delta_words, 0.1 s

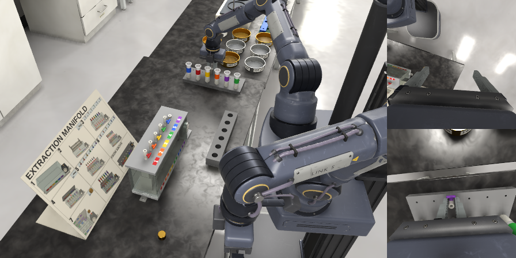R 90 1077 1446, 0 100 0, 94 0 -34, 16. L 82 683 353, 0 100 0, -8 0 -100, 110. Base. Camera 1115, 0 71 70, 100 0 0

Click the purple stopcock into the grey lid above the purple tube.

R right 0 close 16 L right 0 B500500500
